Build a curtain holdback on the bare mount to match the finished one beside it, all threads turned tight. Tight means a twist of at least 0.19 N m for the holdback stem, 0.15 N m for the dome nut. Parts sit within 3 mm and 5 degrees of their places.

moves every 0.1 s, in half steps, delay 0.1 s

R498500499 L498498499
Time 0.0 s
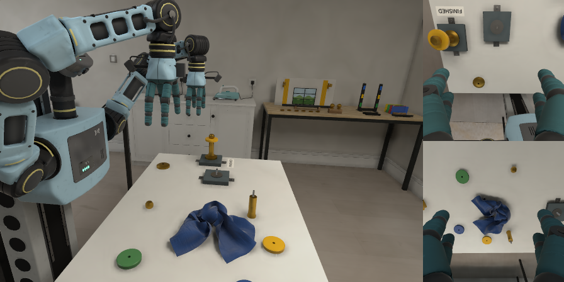C518 R472537407500600500511500599112t519434631i519566631m481566631r481434631e415509363 L488549488500600500489500401112t519566631i519434631m481434631r481566631e431516535

R498496499 L498496499
R498486499e502488501 L498486499e502488499
R498472501e502474501 L498474501e502474499
R498458501e502458501 L498458501e502458499
R496444501e502448501 L498444501e501448498
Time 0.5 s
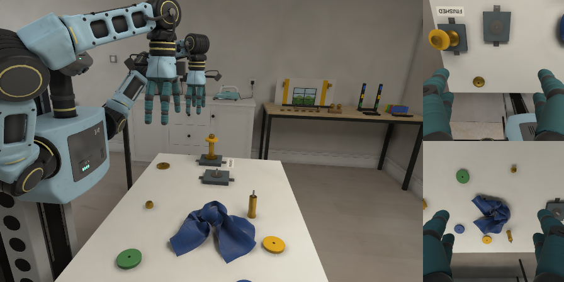C518 R472536407500600500511500599112t519434631i519566631m481566631r481434631e415508363 L488548488500600500489500401112t519566631i519434631m481434631r481566631e431514535

R498432499e504442505 L498430499e503442495
R498432499e503442503 L498430499e501440496
R498436499e503442503 L498436499e501440498
R498440499e502442501 L498440499e502442499
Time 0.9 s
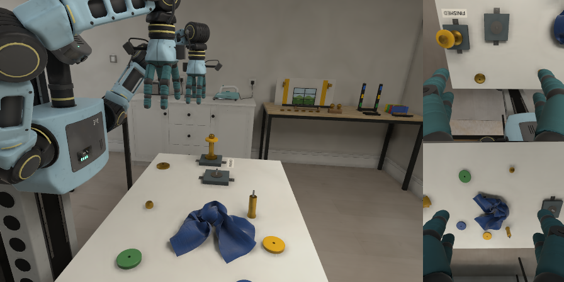C518 R472526407500600500511500599112t519434631i519566631m481566631r481434631e415499364 L488538488500600500489500401112t519566631i519434631m481434631r481566631e431506534

R498440499e502442501 L498442499e502442499
R498440499e502442501 L498442501e502442499
R496442501e502442501 L498440501e502442499
R496442501e502442499 L496440501e502442499
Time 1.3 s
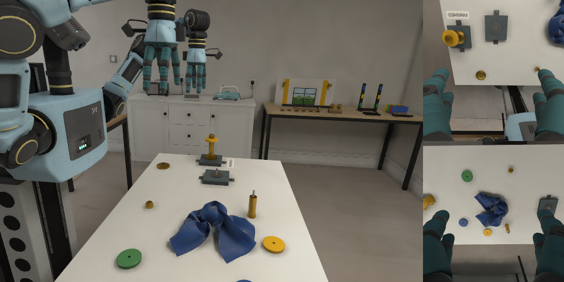C518 R472517407500600500511500599112t519434631i519566631m481566631r481434631e415490364 L488529488500600500489500401112t519566631i519434631m481434631r481566631e431496534

R498440501e502442501 L496438499e501442498
R498442499e502442499 L498442499e501442498
R498442499e502442499 L498442499e501442498
R498440499e502442499 L498440499e501442498
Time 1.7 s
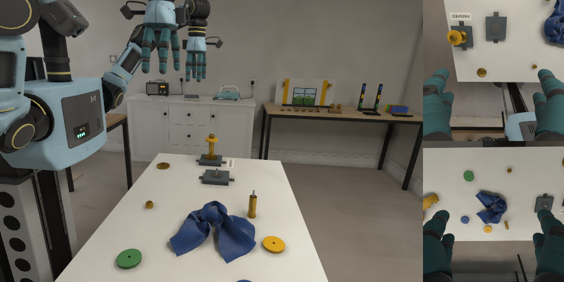C518 R472508407500600500511500599112t519434631i519566631m481566631r481434631e415481364 L488520488500600500489500401112t519566631i519434631m481434631r481566631e431487534

R498442499e502442499 L498442499e502442499
R498446499e502442499 L498446499e502442501
R498456499e499444496 L498456499e501446504
R498468499e499460496 L498468501e501460504
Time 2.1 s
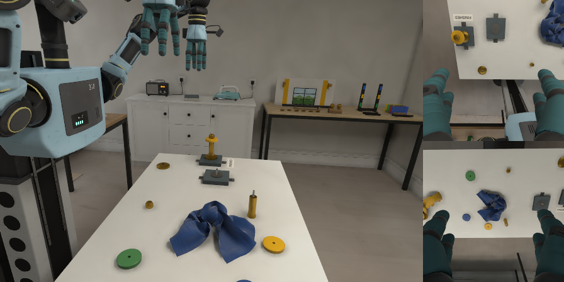C518 R472500407500600500511500599112t519434631i519566631m481566631r481434631e415472364 L488512488500600500489500401112t519566631i519434631m481434631r481566631e431478534

hold
hold
hold
hold
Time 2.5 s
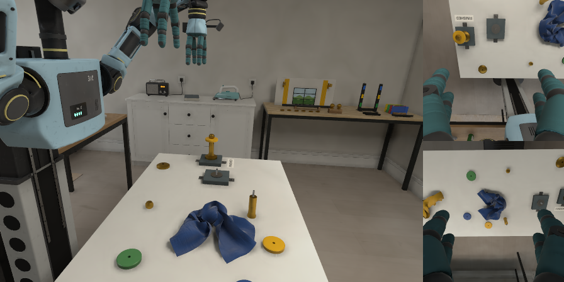C518 R472495407500600500511500599112t519434631i519566631m481566631r481434631e415467363 L488507488500600500489500401112t519566631i519434631m481434631r481566631e431473535

R496498501 L496498499 B501498501
B503492503
B507482506
B512471509
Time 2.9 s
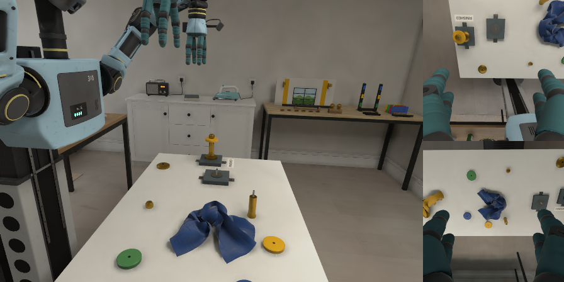C518 R472495407500600499510501599112t519434631i519566631m481566631r481434631e416467362 L488507488500600499490499401112t519566631i519434631m481434631r481566631e431473534

B516462511
B519454514
B522448517
B525442519
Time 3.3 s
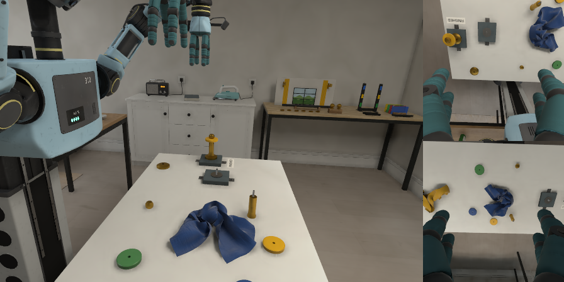C518 R479495391500600500507500600112t519434631i519566631m481566631r481434631e423467347 L492507472500600500494500400112t519566631i519434631m481434631r481566631e433473519

B526439519
B527437520
B527437520
B526438520
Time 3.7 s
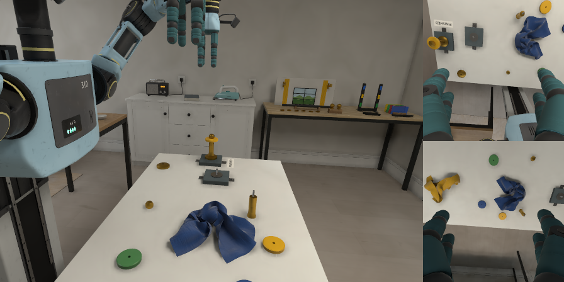C518 R491495371500600500501500600112t519434631i519566631m481566631r481434631e437467324 L499507453500600500499500400112t519566631i519434631m481434631r481566631e437473497

B524442518
B522447517
B520454515
B517461513
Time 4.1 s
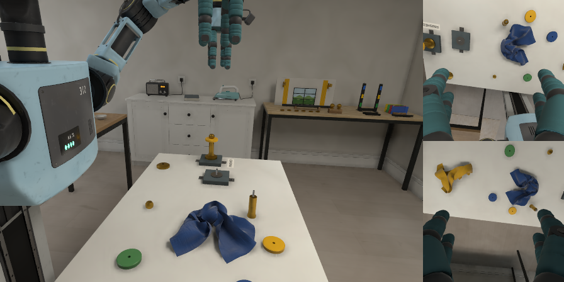C518 R503495351500600500495500600112t519434631i519566631m481566631r481434631e451466302 L506507433500600500505500400112t519566631i519434631m481434631r481566631e442473474

B512470509
B508480506
B504490503
hold
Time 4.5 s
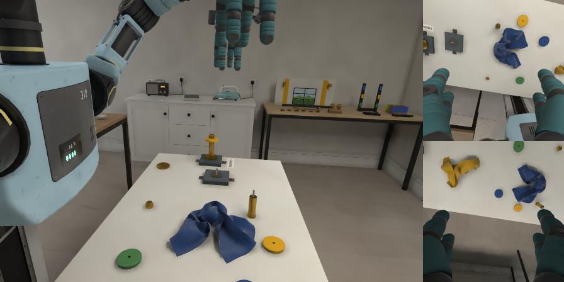C518 R509495342500600500493500600112t519434631i519566631m481566631r481434631e460466290 L510507424500600500507500400112t519566631i519434631m481434631r481566631e445473462

hold
hold
hold
hold
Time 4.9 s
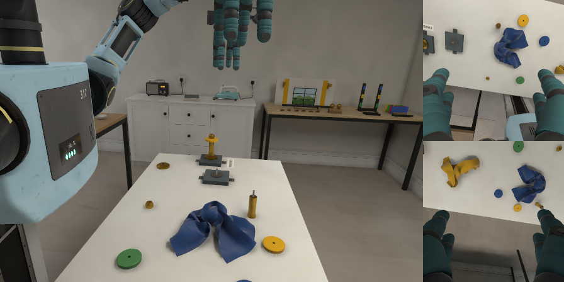C518 R508495344500600500493500600112t519434631i519566631m481566631r481434631e460466290 L509507426500600499507499400112t519566631i519434631m481434631r481566631e445473461

hold
hold
hold
hold
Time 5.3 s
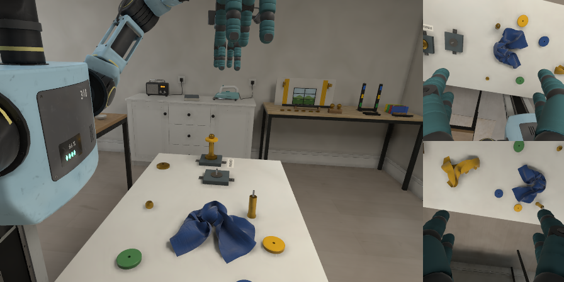C518 R509495343500600500493500600112t519434631i519566631m481566631r481434631e460466290 L510507425500600500507500400112t519566631i519434631m481434631r481566631e445473461

hold
hold
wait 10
L499504502498500501500
L501514512496500501500e507516517
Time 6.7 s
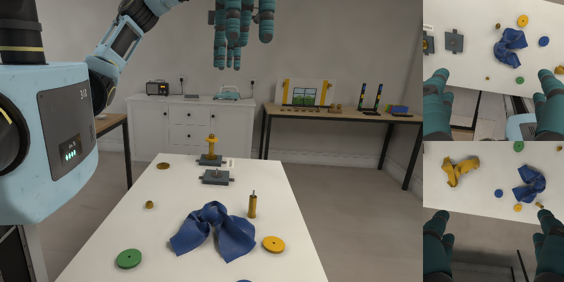C518 R508495343500600500493500600112t519434631i519566631m481566631r481434631e460466290 L510507425500600500507500400112t519566631i519434631m481434631r481566631e445473461

L505530526490500503500e512534536
L507548542485500504500e513554555
L510566559480496503500e511576572
L509586576476494504500e503598586
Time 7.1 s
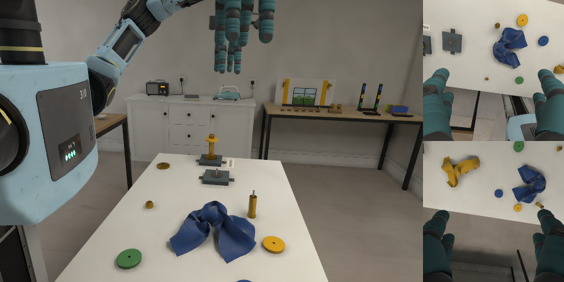C518 R508495343500600500493500600112t519434631i519566631m481566631r481434631e460466290 L510510427499600497507497400112t519566631i519434631m481434631r481566631e446477466

L503604595472488504500e491618594
L495620609471482502500e473636597
L481634626473474501500e449650593
L464644641477464500500e421652582
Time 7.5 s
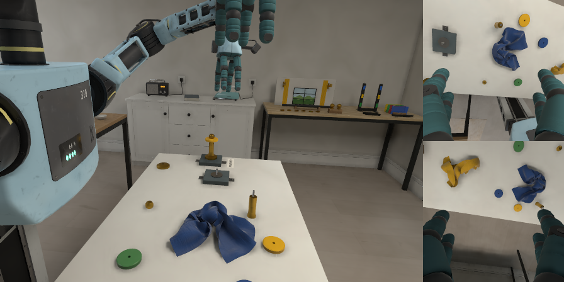C518 R509495343500600500493500600112t519434631i519566631m481566631r481434631e460467290 L512523439497599483511484402112t519566631i519434631m481434631r481566631e446494480

L441650653484456500500e392650567
L416648662492448500500
L388642666501442502500
L365628666510440506500e333590503
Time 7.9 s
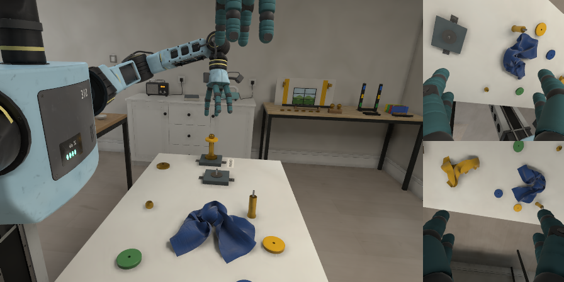C518 R509495343500600500493500600112t519434631i519566631m481566631r481434631e460466290 L505549464502595470532470410112t519566631i519434631m481434631r481566631e431518492

L345612659517440510500e329562483
L331590648525442514500e340536467
L325564633530446517500e353512457
L332540613531452516500e370496451
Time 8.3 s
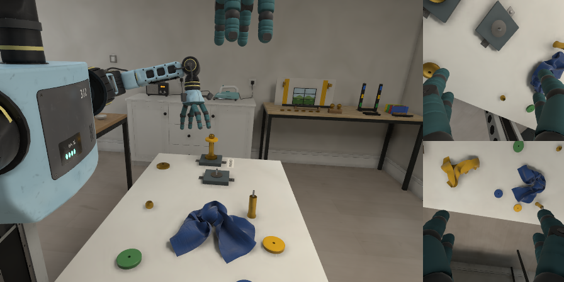C518 R508495343500600500493500600112t519434631i519566631m481566631r481434631e460466290 L483568490508597477560477424112t519566631i519434631m481434631r481566631e404530491

L349522591531460516500e389482450
L374508568527468515500e420478458
L407500546522478513500e441480466
L443498526513486509500
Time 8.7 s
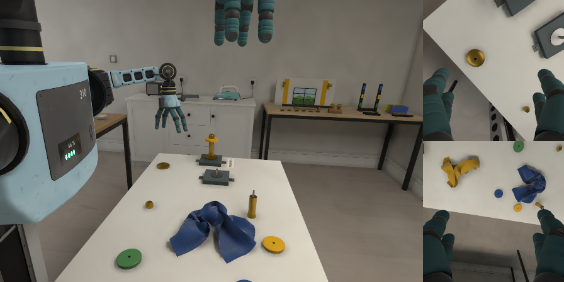C518 R508495343500600500493500600112t519434631i519566631m481566631r481434631e461467290 L461574505505600492577491437112t519566631i519434631m481434631r481566631e385529483

L472498512
hold
hold
L498498499
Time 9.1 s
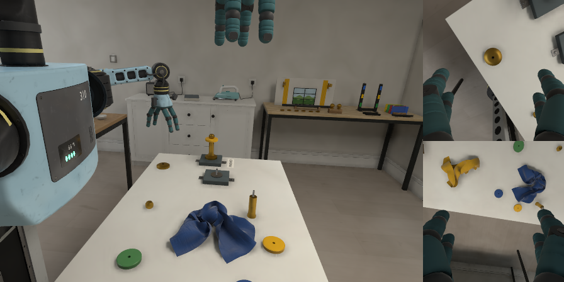C518 R508495343500600500493500600112t519434631i519566631m481566631r481434631e461467290 L451574510500600500582500443112t519566631i519434631m481434631r481566631e381528480

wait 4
L497498497
hold
hold
hold
L499504496502498499500t500495500i500505500m500505500r500495500
L499514496502494499500t500488500i500512500m500512500r500488500
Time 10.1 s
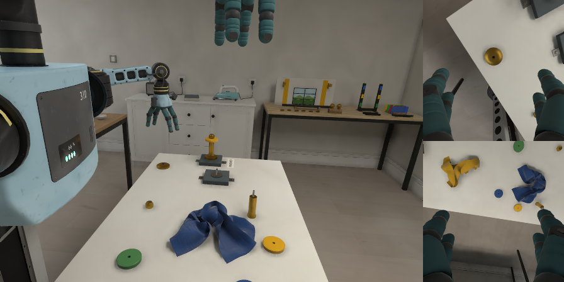C518 R508495343500600500493500600112t519434631i519566631m481566631r481434631e461467290 L451573510500600500582500443112t519566631i519434631m481434631r481566631e381528480

L499526496502490499500t500488500i500512500m500512500r500488500
L498536499500488500500t500489500i500511500m500511500r500489500
L498548499500486500500t500489500i500511500m500511500r500489500
L498556499500486500500t500489495i500511497m500511497r500489497
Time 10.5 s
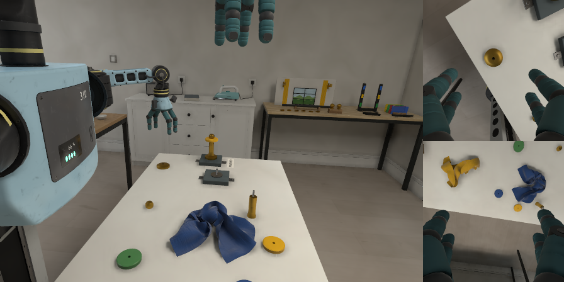C518 R508495343500600500493500600112t519434631i519566631m481566631r481434631e461467290 L451577510500600500584500446090t519553631i519447631m481447631r481554631e381528480

L497566497500486500500t500489489i500511492m500511492r500489492e499508498
L497572497500486500500i500512486m500512486r500488486e498510499
L499574496502484499500t500495492i500505491m500505491r500495491e500510500
L499576496502484499500t500496495i500505493m500505493r500495493
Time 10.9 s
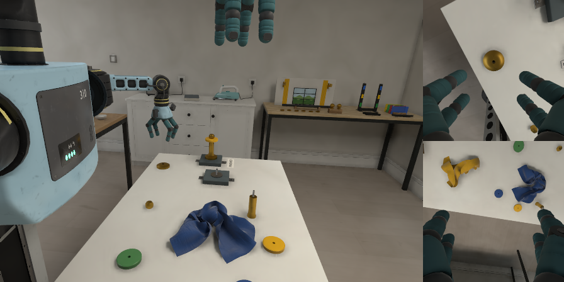C518 R508495343500600500493500600112t519434631i519566631m481566631r481434631e461466290 L451585510500600500588500452064t519539624i519459627m481459627r481541627e381528480

L499574496502486499500t500493498i500509499m500509499r500491499
L497574497500486500500t500499499i500501499m500501499r500499499
L498568499499486498500t500493498i500511497m500511497r500489497
L498562499499484498500t500502500i500497500m500497500r500503500e510510506
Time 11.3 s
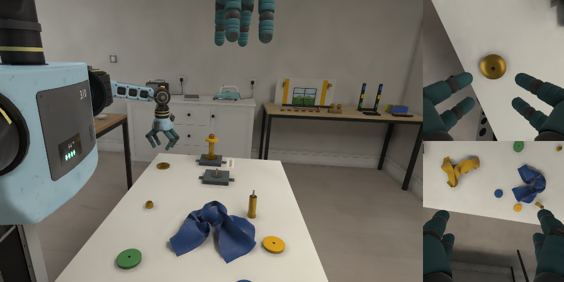C518 R508495343500600500493500600112t519434631i519566631m481566631r481434631e461467290 L451599510499600500592501460049t519533618i519468619m481468619r481532619e382529481

L498552499501484498500t500502500i500497499m500497499r500503499
L497544497502484499500
L499532498502488499500
L499524496500490500500
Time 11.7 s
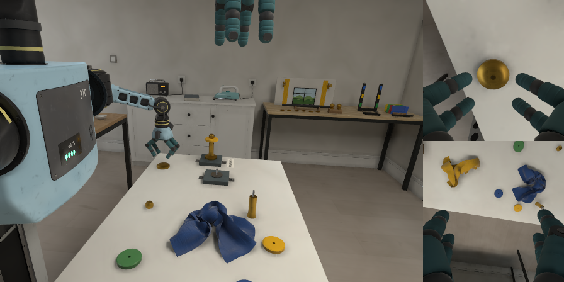C518 R508495343500600500493500600112t519434631i519566631m481566631r481434631e461467290 L451608510500600500595500469051t519534618i519467618m481467618r481533618e383530482

L499514498
hold
hold
hold
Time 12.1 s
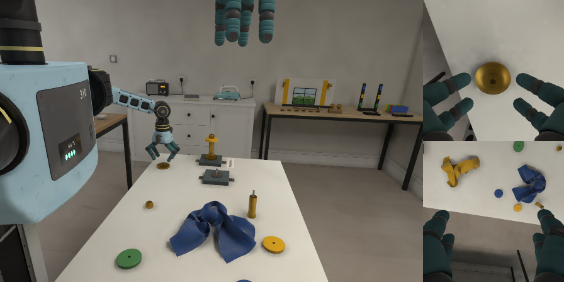C518 R508495343500600500493500600112t519434631i519566631m481566631r481434631e461467290 L451612510500600500596500473052t519534618i519466618m481466618r481534618e385530482

hold
L497510497
L496522495
L496534495
L497538497
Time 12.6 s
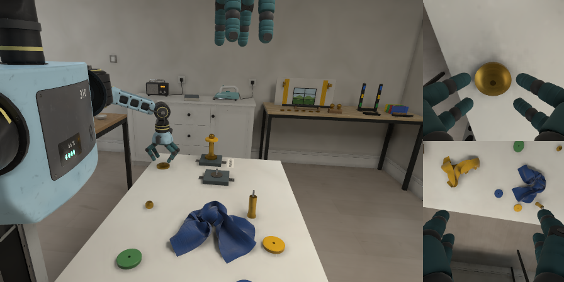C518 R508495343500600500493500600112t519434631i519566631m481566631r481434631e461467290 L451613510500600500596500473052t519534618i519466618m481466618r481534618e385530483

L497538497e510506506
L498534499e512512505
L498524499e505506503
Le502502501
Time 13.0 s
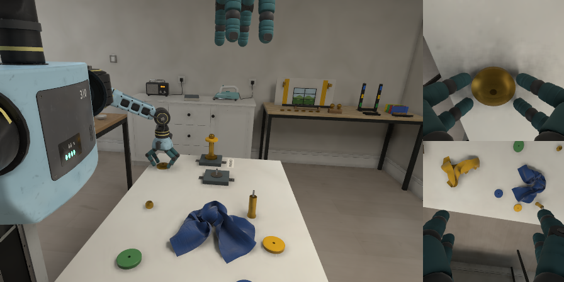C518 R508495343500600500493500600112t519434631i519566631m481566631r481434631e461467290 L450619510500600500596500473052t519534618i519466618m481466618r481534618e387531484

Lt500501500
hold
hold
hold
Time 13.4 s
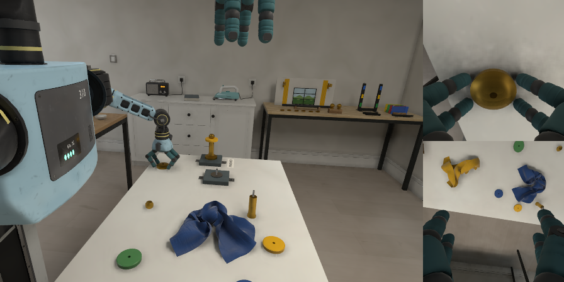C518 R508495343500600500493500600112t519434631i519566631m481566631r481434631e461466290 L451620510500600500596500473052t519534617i519466617m481466617r481534617e387531484

Lt500494495i500506495m500506495r500494495
hold
Li500506495m500506495r500494495
Lt500499500i500501500m500501500r500499500
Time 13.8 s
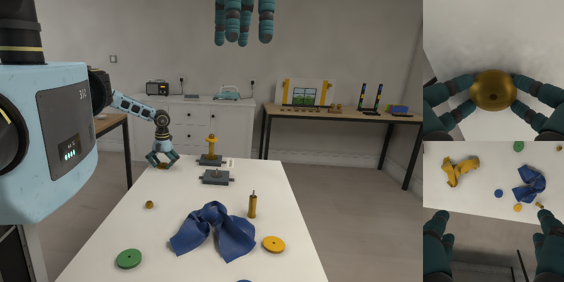C518 R508495343500600500493500600112t519434631i519566631m481566631r481434631e461467290 L451621510500600500596500473042t519529613i519471613m481471613r481529613e387531484

Lt500496499i500507499m500507499r500493499
Lt500491496i500514495m500514495r500486495
Lt500488494i500519491m500518491r500481491
Lt500489495
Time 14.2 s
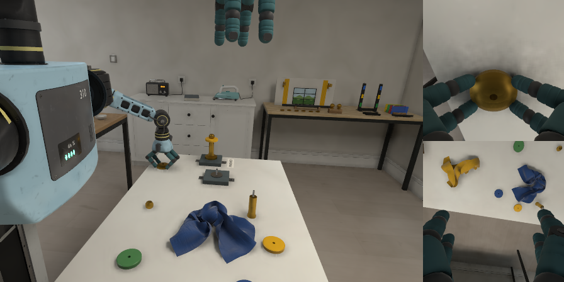C518 R508495343500600500493500600112t519434631i519566631m481566631r481434631e461467290 L451621509500600500596500473038t519526612i519472614m481473613r481528613e387531484

L501502498500498500500t500493498i500514494m500512495r500485494
L512494492500496500500m500512495r500487495
L529484486500492500500t500492497i500513494m500513494r500486494
L559468471500488500500i500514493m500514493r500486493
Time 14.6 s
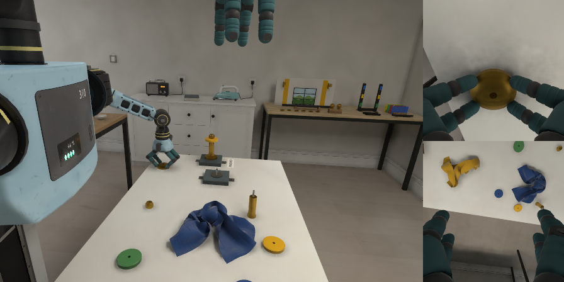C518 R508495343500600500493500600112t519434631i519566631m481566631r481434631e461467290 L451620509500600500597500474034t519525612i519475612m481475612r481525612e387531484

L588454457500484500500e550502524
L613444444500482500500e571502530
L629444435500480500500
L640446430500480500500
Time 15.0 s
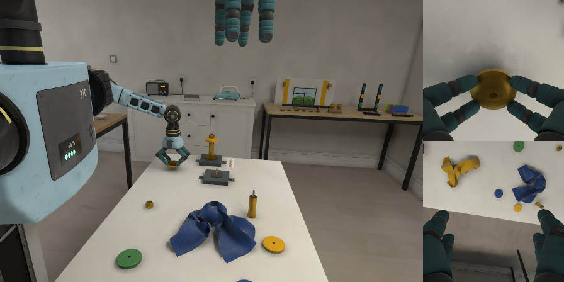C518 R508495343500600500493500600112t519434631i519566631m481566631r481434631e461467290 L465614503500600500598500482034t519525612i519475612m481475612r481525613e394531487

L644448429501480498500
L646454429499480498500
L644460429499480498500
L635474432499480498500
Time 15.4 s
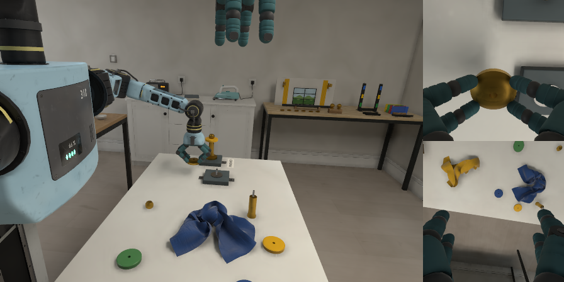C518 R509495343500600500493500600112t519434631i519566631m481566631r481434631e461466290 L488606493500600500600500493034t519525612i519475612m481475612r481525613e412529492

L618488438499480498500
L587504453499482498500
L558516469499486498500
L531516483
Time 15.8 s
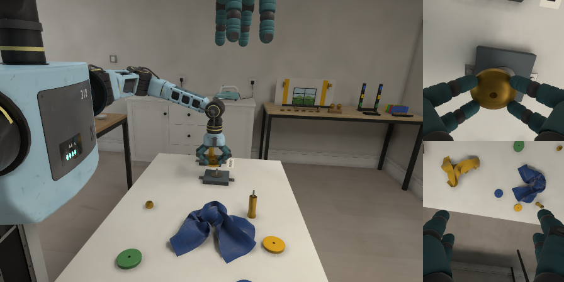C518 R509495343500600500493500600112t519434631i519566631m481566631r481434631e460466290 L506605484499600500600501504034t519525612i519475612m481475612r481525613e432526492

hold
L503502495502498499500
hold
hold
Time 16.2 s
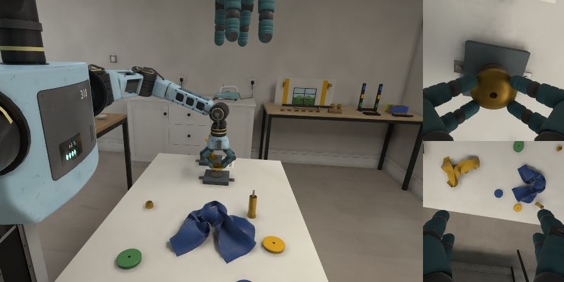C518 R508495343500600500493500600112t519434631i519566631m481566631r481434631e460466290 L509607483500600500600500506034t519525612i519475612m481475612r481525613e437527491

hold
L498498499
L498502499
L496506499
L496510499
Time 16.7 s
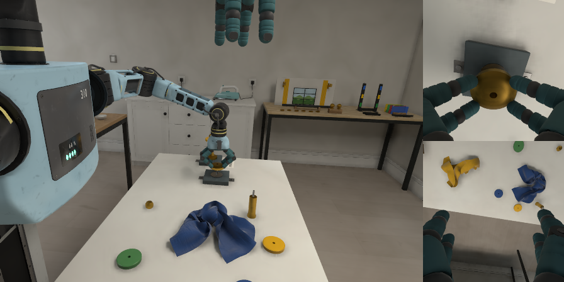C518 R508495343500600500493500600112t519434631i519566631m481566631r481434631e460466290 L509607483500600500600500507034t519525612i519475612m481475612r481525613e437527491

L498512499
L498514499
L498514499
L498512499
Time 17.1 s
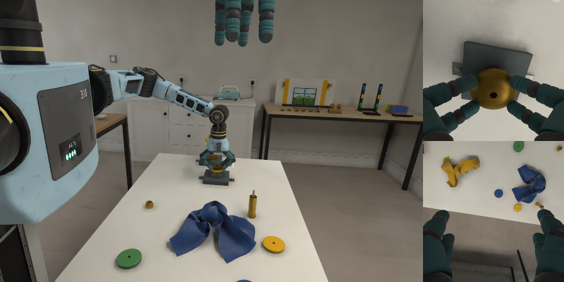C518 R508495343500600500493500600112t519434631i519566631m481566631r481434631e460466290 L509609483500600500600500507034t519525612i519475612m481475612r481525613e437527491

L499512498
L499512498
L499512498
L498512499e510496499
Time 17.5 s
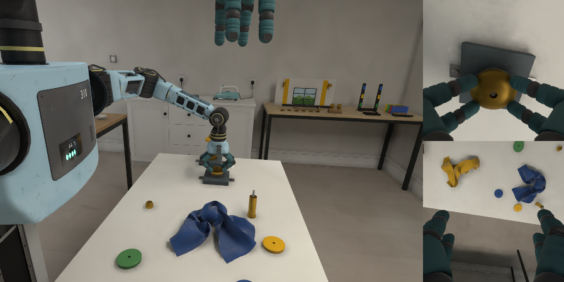C518 R508495343500600500493500600112t519434631i519566631m481566631r481434631e460466290 L509612483500600500600500506034t519525612i519475612m481475612r481525613e438527491

L498512499
L498512499
L498512499
hold
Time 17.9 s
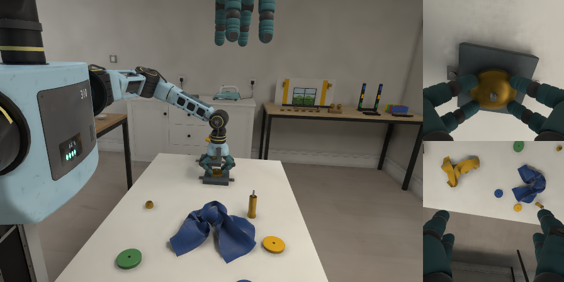C518 R508495343500600500493500600112t519434631i519566631m481566631r481434631e460466290 L509614483500600500600500507034t519525612i519475612m481475612r481525613e439527490

hold
L497500497
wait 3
Lt500494497i500511495m500511495r500489494
L499498498499500498500t500498500i500504499m500504499r500496499
Lt500501501i500499501m500499501r500501501
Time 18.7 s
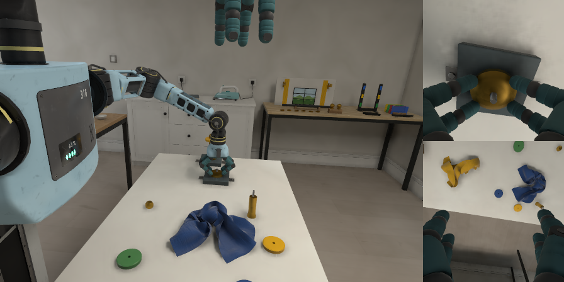C518 R508495343500600500493500600112t519434631i519566631m481566631r481434631e460466290 L509615483500600500600500507034t519525612i519475612m481475612r481525612e440527490

L499494498500498500500t500503503i500495504m500496504r500505504
L502484491500488500500t500506505i500493506m500493506r500507506
L507470479500474500500t500505504
L521452455500458500500t500504503i500497502m500497502r500503502
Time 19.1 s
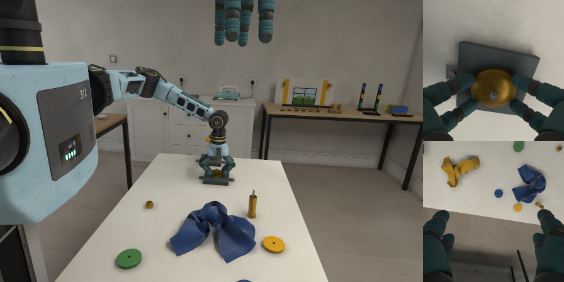C518 R508495343500600500493500600112t519434631i519566631m481566631r481434631e460466290 L509614482500600500600500510044t519530616i519470617m481470617r481530617e439527490

L532440429500446500500t500503501i500498500m500498500r500502500
L545434400500440500500m500498499
L552436382500436500500i500498499r500502499
L561438369500434500500t500501500e583474463
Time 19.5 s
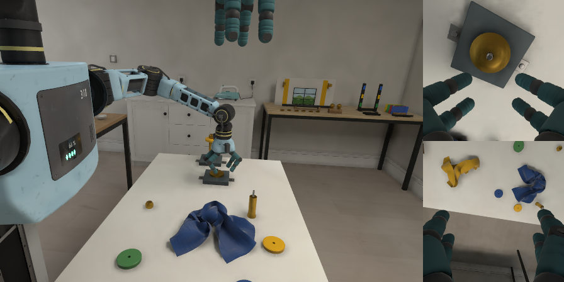C518 R508495343500600500493500600112t519434631i519566631m481566631r481434631e460466290 L514605471500600500593500537050t519533617i519467618m481467617r481533618e443525489

L562442365500432500500m500499500e594470451
L565446360500432500500t500501500e598472442
L565452358500432500500e596478434
L565460358499434498500e597482423
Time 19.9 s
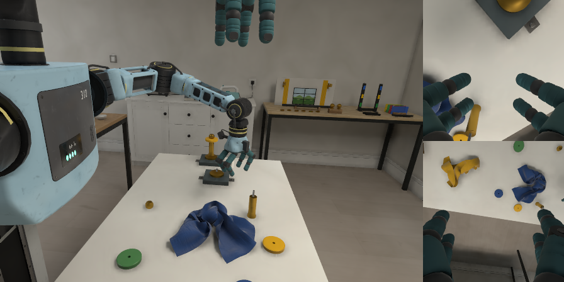C518 R509495343500600500493500600112t519434631i519566631m481566631r481434631e460467290 L525596451500600501574500567052t519534617i519466617m481466617r481534617e456521483

L563468358499434498500
L558480372499434498500
L550492389498434499500
L535508418498442499500
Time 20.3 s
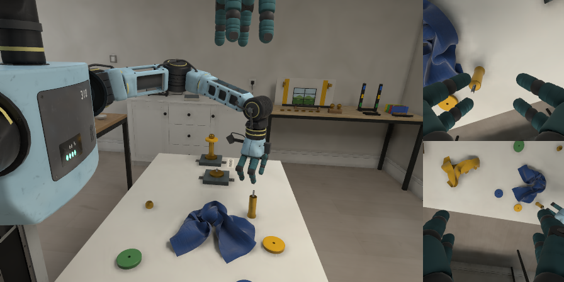C518 R509495343500600500493500600112t519434631i519566631m481566631r481434631e460466290 L535592430500600501545499589052t519534617i519466617m481466617r481534617e471519471

L522518444498452499500
L512516470499468498500
L505510486
hold
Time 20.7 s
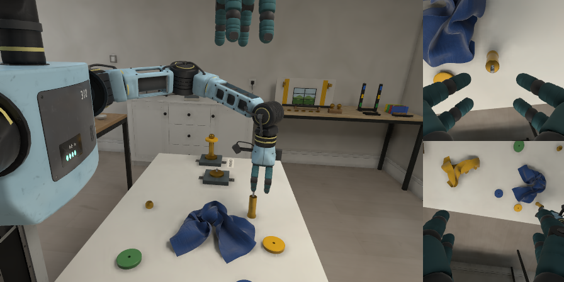C518 R508495343500600500493500600112t519434631i519566631m481566631r481434631e460466290 L539594421500600500522500598052t519534617i519466617m481466617r481534617e478520463

hold
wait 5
L496498501
hold
hold
